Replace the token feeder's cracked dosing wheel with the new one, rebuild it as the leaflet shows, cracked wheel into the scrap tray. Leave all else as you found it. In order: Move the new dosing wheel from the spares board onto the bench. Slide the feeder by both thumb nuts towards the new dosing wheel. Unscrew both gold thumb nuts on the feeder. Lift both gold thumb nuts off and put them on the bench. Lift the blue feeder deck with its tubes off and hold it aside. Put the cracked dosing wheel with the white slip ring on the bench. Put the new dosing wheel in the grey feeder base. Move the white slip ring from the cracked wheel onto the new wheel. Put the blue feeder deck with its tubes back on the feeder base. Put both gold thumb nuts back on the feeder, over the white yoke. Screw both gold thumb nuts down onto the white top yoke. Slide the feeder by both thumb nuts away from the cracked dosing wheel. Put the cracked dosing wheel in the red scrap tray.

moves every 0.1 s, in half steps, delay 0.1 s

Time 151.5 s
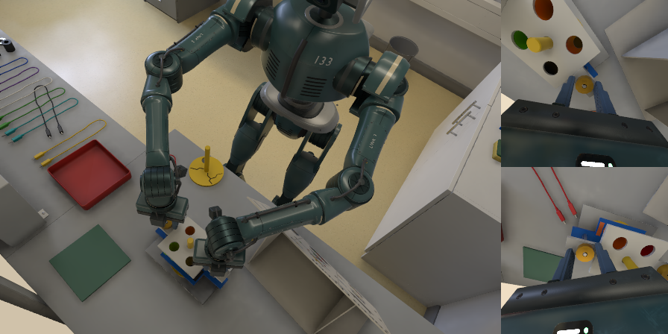C557 R475708334500600500600500492032e468646409 L509707307500600500600500505032e578651338

R497500499500550500500 L500502500498548501500
R497500499500596500500 L500502500498596501500e503492498
R497500499500616500500 L500502500498616501500
R497500499500620500490 L500502500498618501490
R497500499500622500500 L500502500498618501500
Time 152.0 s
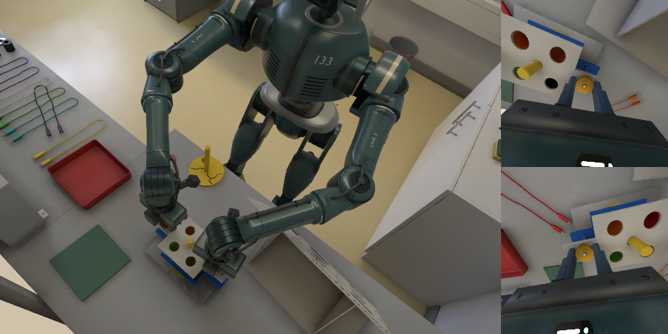C557 R476708334499600500572500431031e468646409 L509707307500600500580500440031e578650338

R498500501502622499500 L500502500496618501500e503496498
R498500501502620499500 L500502500496618501500
R498500501503620501500 L500502500496618501500
R498500501503620501500 L500502500496618501500
R498500501502620499500 L500502500496620501500e502492499
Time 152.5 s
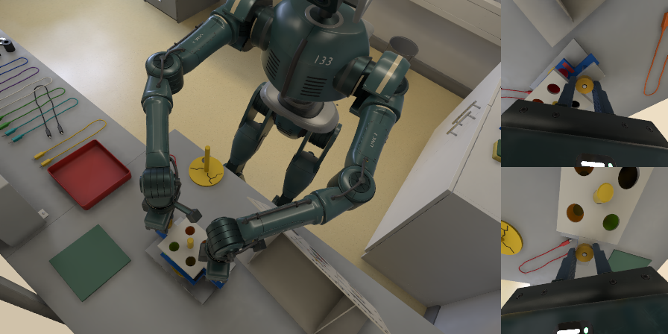C557 R476708334500600500458500409031e468646408 L509707307500600501471501404031e578650338

R498500501502618499500 L500500500496620501500
R498500501502618499500 L500500500496618501500
R498500501502620499500 L500500500495618503500
R498500501502620499500 L500500500495618503500
R498500501502618499500 L500500500497618502500e503492498
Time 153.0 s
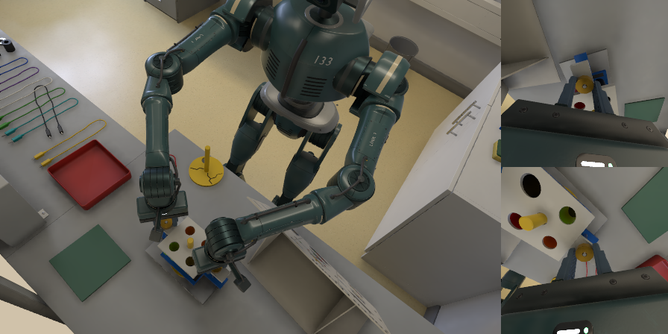C557 R475708334500600500400500498031e468647409 L509707308500600501401501484031e578649338

R498500501502618499500 L500500500497618502500
R498500501501618497500 L500500500497618502500
R498500501501610497500 L500500500497610502500
R498500501502570499500 L500500500498570501500
R498500501500526500500
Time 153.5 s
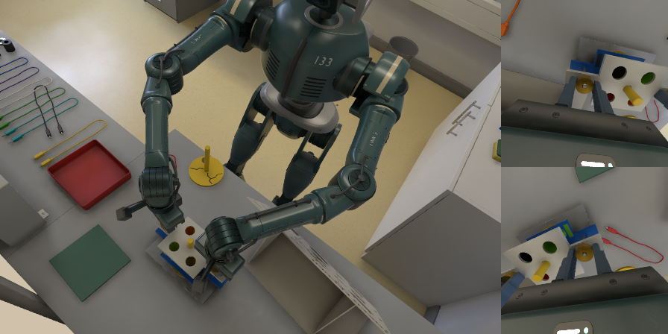C557 R475708334501600500441500581031e468647409 L509707307500600500431500572031e578649337

L500500500500504500500
hold
hold
R498500501500450500510 L500500500500450500510
R498500501500400500508 L500500500503400501508e503494498
R498500501498380501500 L500500500503382501500
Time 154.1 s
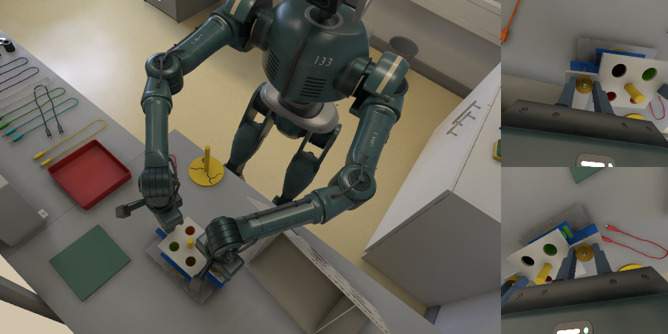C557 R475708334501600500424500565035e468647409 L509707307500600500416500554037e578648337

R503500501497378499500 L498500501503382501500
R502500499500380500500 L498500501504382499500
R500500500500382500500 L500500500504380499500
R500500500500382500500 L500500500503380498500
R500500500500382500500 L500500500503382498500e501496502
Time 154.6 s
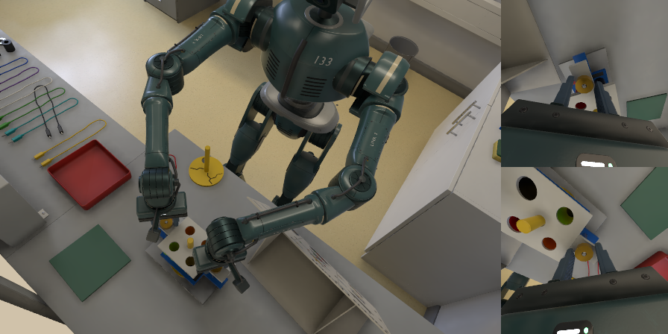C557 R475708334500600501409501460039e468647408 L509707307499600500415500447039e578650337

R500500500500380500500 L500500500502382499500
R500500500499380498500 L500500500503382501500
R500500500499382498500 L500502500504382499500
R500500500500382500500 L500500500504380499500
R500500500498382501500 L500500500502380499500e500498500
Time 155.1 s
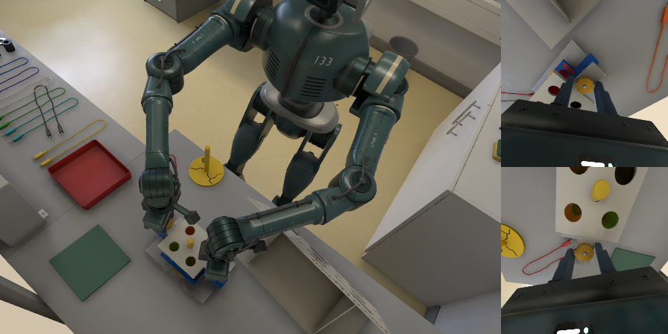C557 R475708334500600501497501400039e468646408 L509707307500600500510500401039e578651337

R500500500500382500500 L500500500502382499500
R500500500500380500500 L500498500503382501500
R502500499500380500500 L500500500504382499500
R500500500500382500500 L502500499504382499500
R500500500500390500485 L500502500502390499485e498502501
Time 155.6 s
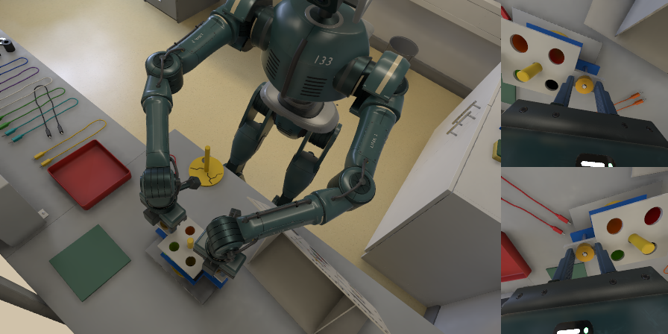C557 R475708334499600500589501454039e468646409 L509707307500600500594500466039e578652338

R500500500500432500500 L500502500502432499500
hold
R497500499500500500500
hold
R497500499500502500492 L500500500500502500492
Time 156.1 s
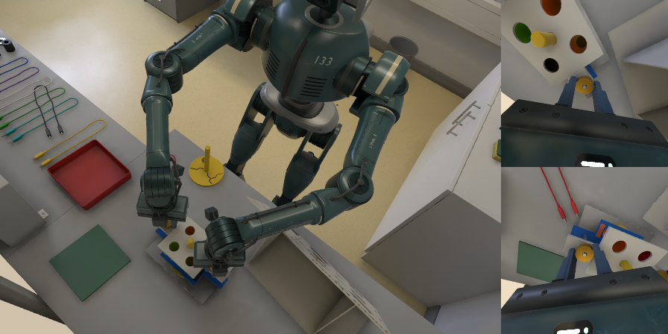C557 R475708334499600500600501493031e468646409 L509707307500600500600500506031e578651338

hold
hold
hold
R497500499500540500500 L500500500498540501500
R497500499500580500500 L500500500498578501500
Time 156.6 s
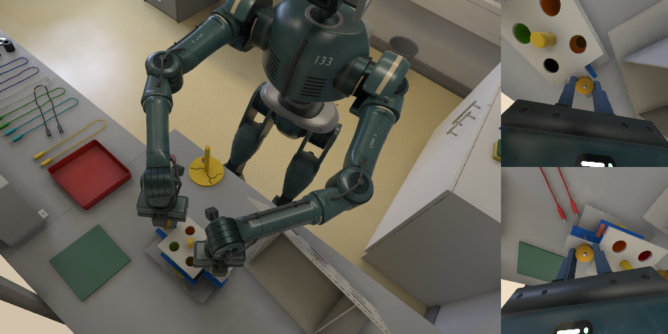C557 R475708334499600500599501489030e468646409 L509707307500600500600500502031e578651338

R497500499500596500500 L500500500497592502500e504492495
R498500501500596500500 L500500500497594502500
R498500501500596500500 L500500500497596502500
R498500501500596500500 L500498500498596501500
R498500501500596500500 L500498500498594501500
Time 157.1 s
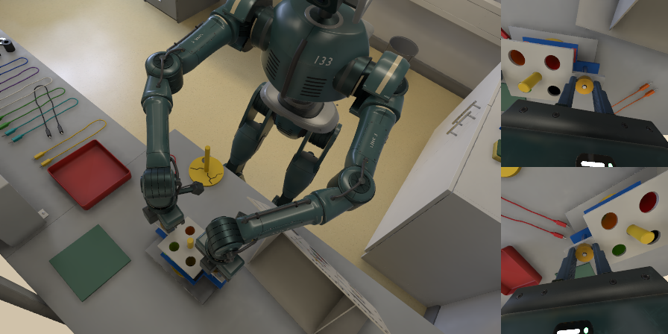C557 R476708334499600500548501412030e468646408 L509708307500600500558500419031e578650338

R498500501502596499500 L500498500498592501500
R498500501502586499500 L500498500497584502500
R498500501500576500500 L500498500497574502500e505494497
R498500501501572502500 L500498500497570499500
R498500501501568502500 L500498500497566499500
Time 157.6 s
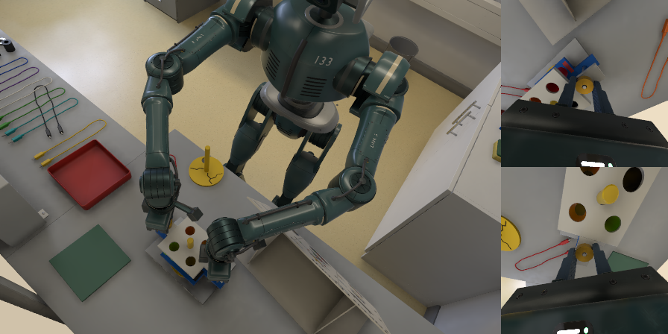C557 R476708334500600500479500402030e468647408 L509708307499600501493501400031e579650337

R500500500500484500500 L500500500500486500500
hold
hold
hold
hold
R500498500500518500500 L500498500501516502500
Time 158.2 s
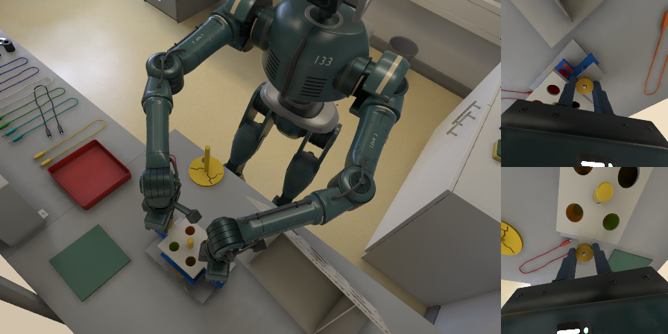C557 R475708334500600501479500402030e469647408 L509708307499600500492500400030e578650337

R500496500500534500500 L500498500500534500500
R500496500500542500500 L500496500500542500500
R500496500500542500500 L500496500500540500500
R500496500500528500500 L500496500498526501500
hold
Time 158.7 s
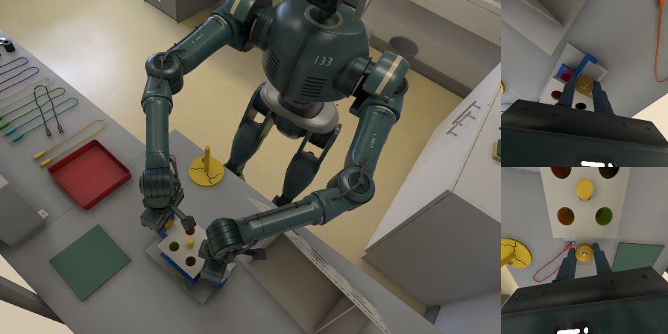C557 R475708334500600500453500412031e468647408 L509708307500600501465501406031e578651338

hold
R500500500500500500500
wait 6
L500498500500502500500
R500500500500500500510 L500498500500502500510
R500500500500500500508 L500498500500502500509
